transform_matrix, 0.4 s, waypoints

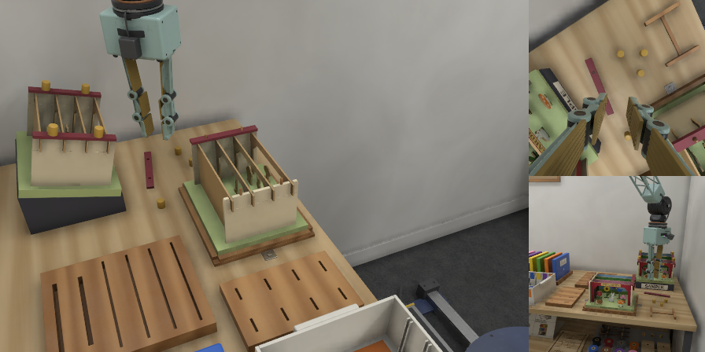R 774 -619 126, -1 1 -100, -78 63 1, 34. Base. Camera 921 273 639, -32 -74 -59, -92 40 1
matrix: -0.626 -0.780 -0.011 0.774 -0.780 0.626 0.009 -0.619 0.000 0.014 -1.000 0.126; gripper: 0.034
base: 0.000 0.000 0.000

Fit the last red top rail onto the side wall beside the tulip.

matrix: -0.242 -0.970 0.001 0.801 -0.970 0.242 0.004 -0.645 -0.004 0.000 -1.000 0.056
